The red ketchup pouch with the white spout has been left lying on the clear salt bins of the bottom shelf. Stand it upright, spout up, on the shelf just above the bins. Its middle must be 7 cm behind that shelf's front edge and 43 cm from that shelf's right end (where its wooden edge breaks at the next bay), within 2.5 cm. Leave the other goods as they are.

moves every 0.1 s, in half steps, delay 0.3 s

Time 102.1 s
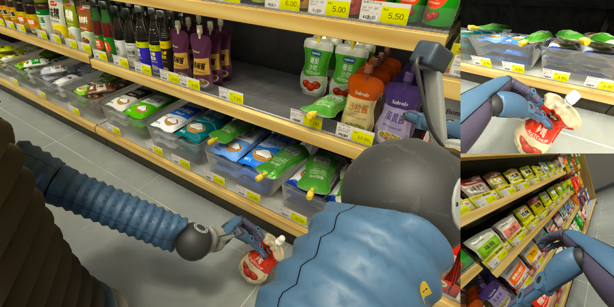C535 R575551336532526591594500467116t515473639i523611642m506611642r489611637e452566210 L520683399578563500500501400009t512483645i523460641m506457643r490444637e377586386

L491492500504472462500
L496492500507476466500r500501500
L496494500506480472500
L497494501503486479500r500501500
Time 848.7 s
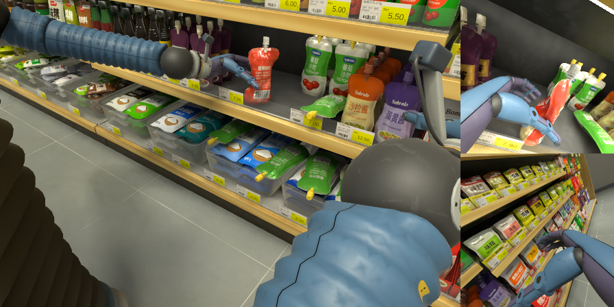C535 R575551336532526591594500467116t515473639i523611642m506611642r489611637e452567210 L520594475589540479477500403086t515509642i523408642m506408642r489408638e349545465

hold
Lt500499500
hold
hold
Lt500499501
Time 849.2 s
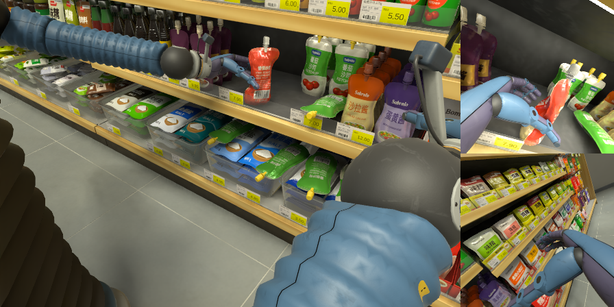C535 R575551336532526591594500467116t515473639i523611642m506611642r489611637e452567210 L520594475589540479477500403087t515510641i523408642m506408642r489408638e349545465

hold
Lt500499501
hold
hold
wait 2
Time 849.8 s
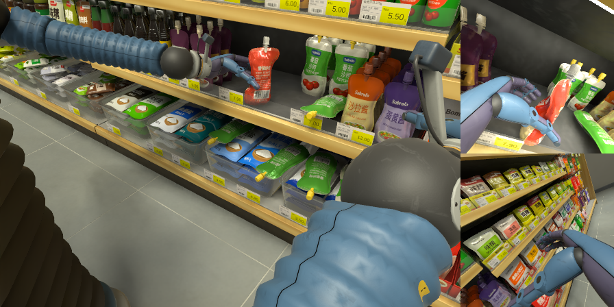C535 R575551336532526591594500467116t515473639i523611642m506611642r489611637e452567210 L520594475589540479477500403086t515509642i523408642m506408642r489408638e349545465

hold
Lt500499500
hold
hold
Lt500499500
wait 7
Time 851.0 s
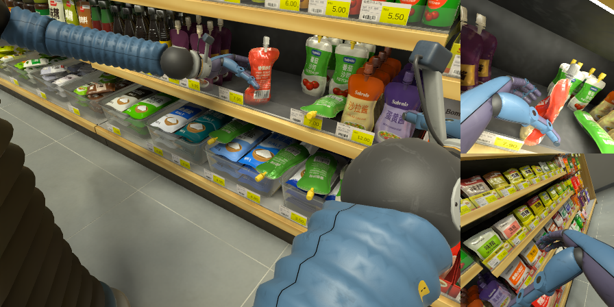C535 R575551336532526591594500467116t515473639i523611642m506611642r489611637e452567210 L520594475589540479477500403086t515509641i523408642m506408642r489408638e349545465

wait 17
Lt499499501
hold
hold
hold
Lt500501501i500498500m500498500r500498500
Lt500505500i500496500m500496500r500495500
Lt500508496i500496500m500496500
Lt500507494
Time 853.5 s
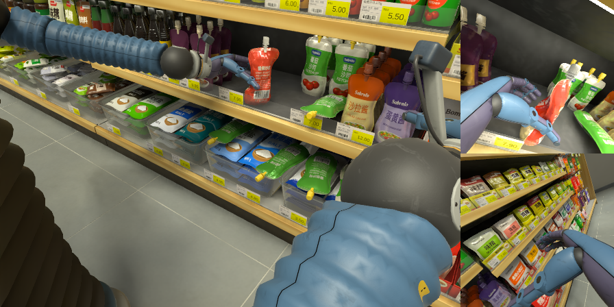C535 R575551336532526591594500467116t515473639i523611642m506611642r489611637e452567210 L520594475589540479477500403087t514509642i523407642m506408642r489407638e349545465

Lt501502498
Lt501498502
hold
Lt500500499
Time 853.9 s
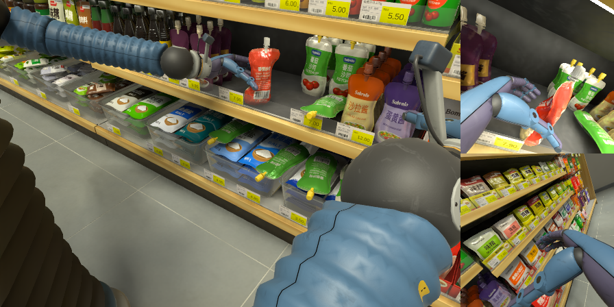C535 R575551336532526591594500467116t515473639i523611642m506611642r489611637e452567210 L520594475589540479477500403097t514516641i523404642m506404642r489403638e349545465

hold
hold
hold
hold
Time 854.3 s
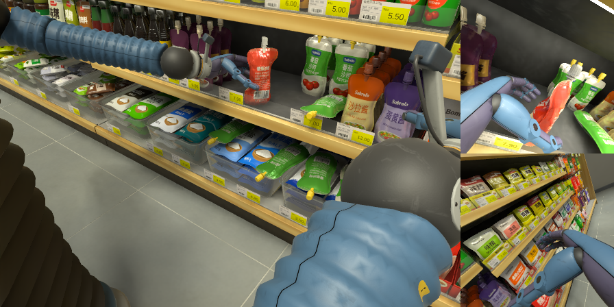C535 R575551336532526591594500467116t515473639i523611642m506611642r489611637e452567210 L520594475589540479477500403095t515514641i523404642m506404642r489403638e349545465

hold
hold
hold
hold
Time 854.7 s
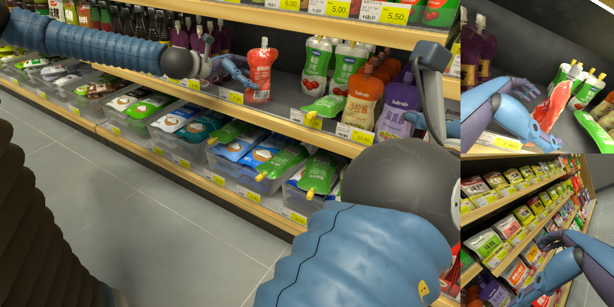C535 R575551336532526591594500467116t515473639i523611642m506611642r489611637e452567210 L520594475589540479477500403095t515514641i523404642m506404642r489403638e349545465

hold
hold
hold
hold
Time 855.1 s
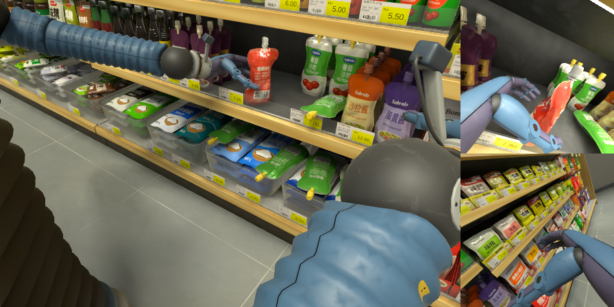C535 R575551336532526591594500467116t515473639i523611642m506611642r489611637e452567210 L520594475589540479477500403095t515514641i523404642m506404642r489403638e349545465

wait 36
Lt500503500i500497500m500497500r500497500
Lt500505500i500494500m500493500r500494500
Lt500506500i500493500m500493500r500493500
Lt500504500
hold
hold
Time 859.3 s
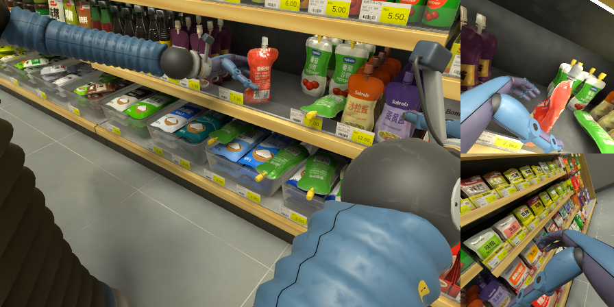C535 R575551336532526591594500467116t515473639i523611642m506611642r489611637e452567210 L520594475589540479477500403107t515519641i523398642m506398642r489397638e349545465

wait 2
L498496499500498500500
L495496496500494500500
L492494494502490501500
L490492493503484499500
L488490492503480499500
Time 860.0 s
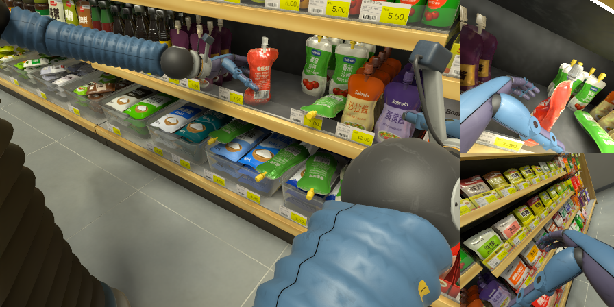C535 R575551336532526591594500467116t515473639i523611642m506611642r489611637e452567210 L520594475590540480478500402110t515521641i523396642m506396642r489395638e349546464

L486492492502480501500
L484488491502480501500
L478488490502478501500
L473488488502478501500
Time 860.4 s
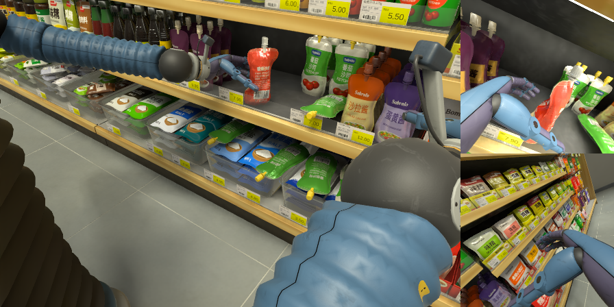C535 R575551336532526591594500467116t515473639i523611642m506611642r489611637e452567210 L518593474591540492490502400110t515521641i523396642m506396642r489395638e347551458

L469488486502478501500
L466486482501478498500
L460484482501478498500
L454484477500478500500
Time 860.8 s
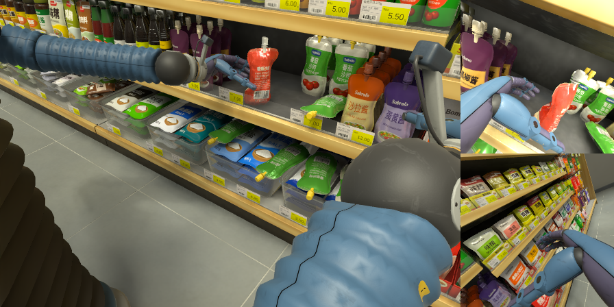C535 R575551336532526591594500467116t515473639i523611642m506611642r489611637e452567211 L513591473591541506506503400110t515521641i523396642m506396642r489395638e345556451

L448484474500480500500
L445482471501482498500
L440482468500482500500
L435482464500482500500
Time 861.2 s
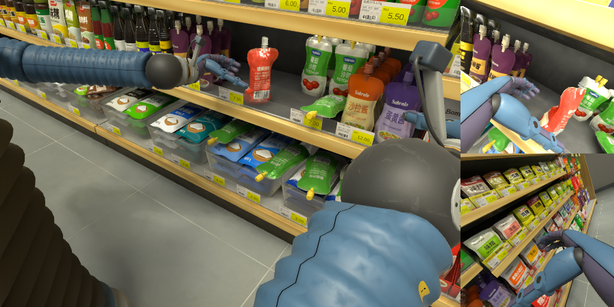C535 R575551336532526591594500467116t515473639i523611642m506611642r489611637e452567211 L502589469589541522523503403110t515521641i523396642m506396642r489395638e340561441

L432482462500484500500
L429480459500486500500
L428478456500486500500
L428480456501488503500
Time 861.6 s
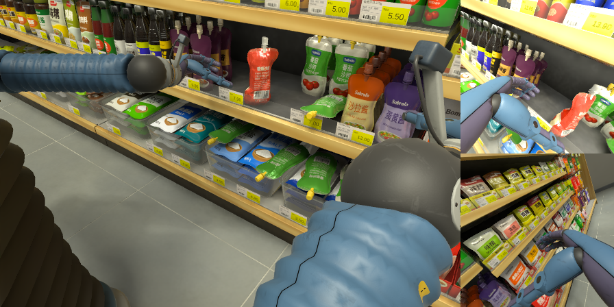C535 R575551336532526591594500467116t515473639i523611642m506611642r489611637e452567211 L491586463585541532534503406110t515521641i523396642m506396642r489395638e331563431

L429480454498490504500
L438480458498492504500
L455484468
L473490481500498500500e480492491
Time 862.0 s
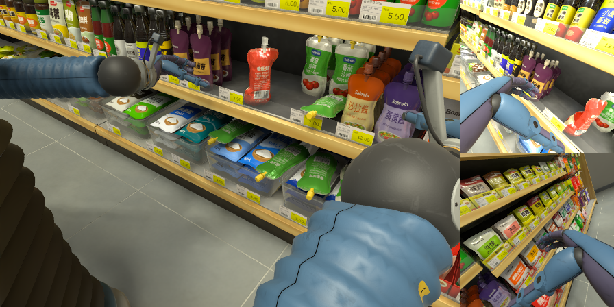C535 R575551336532526591594500467116t515473639i523611642m506611642r489611637e452567211 L475582454581542540542503410110t515521641i523396642m506396642r489395638e319562421

L486494492500498500500
hold
hold
hold
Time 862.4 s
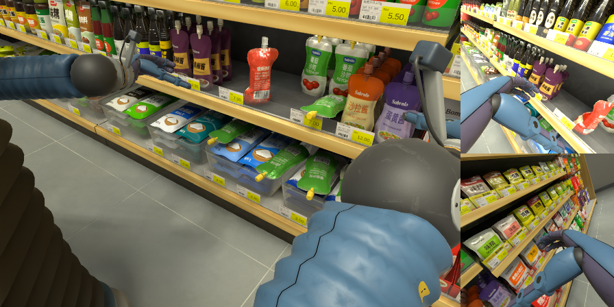C535 R575551336532526591594500467116t515473639i523611642m506611642r489611637e452567211 L466580449580544542545503411110t515521641i523396642m506396642r489395638e314560418

hold
L500498500
L500500500
hold
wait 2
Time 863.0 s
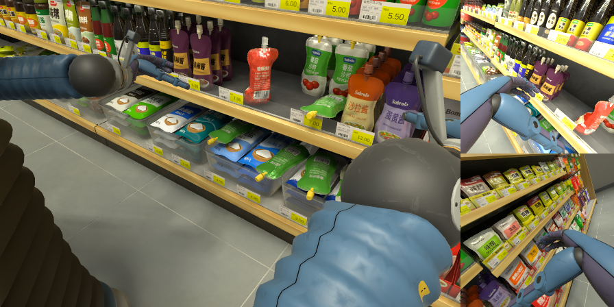C535 R575551336532526591594500467116t515473639i523611642m506611642r489611637e452567211 L466580449579544542546503411110t515521641i523396642m506396642r489395638e314560417

hold
hold
hold
hold
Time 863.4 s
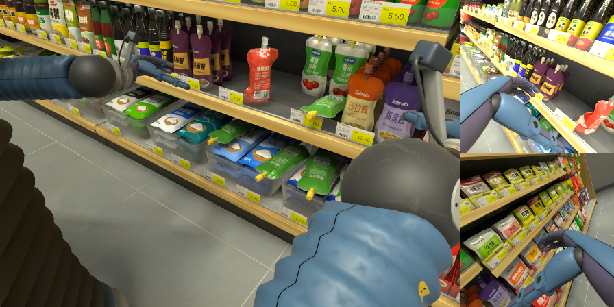C535 R575551336532526591594500467116t515473639i523611642m506611642r489611637e452567211 L466580449579544542545503411110t515521641i523396642m506396642r489395638e314560417

hold
hold
hold
hold
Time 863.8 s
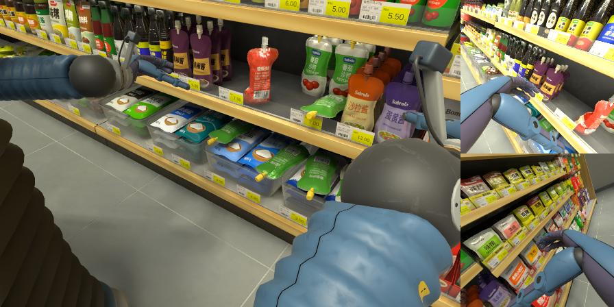C535 R575551336532526591594500467116t515473639i523611642m506611642r489611637e452567211 L466580449579544542545503411110t515521641i523396642m506396642r489395638e314560417

hold
hold
hold
hold
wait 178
done
